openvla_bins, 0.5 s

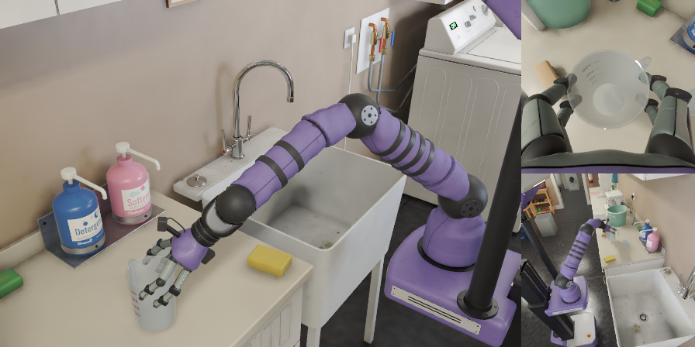R -225 223 1100, -71 65 28, -13 -51 85, 88, tips 19 -52 147, 18 52 147, -18 52 147, -18 -51 147. Camera 1793, 0 -86 -51

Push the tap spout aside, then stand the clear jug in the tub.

129 118 128 128 128 128 148 128 128 128 128 128 128 128 128 128 128 128 128
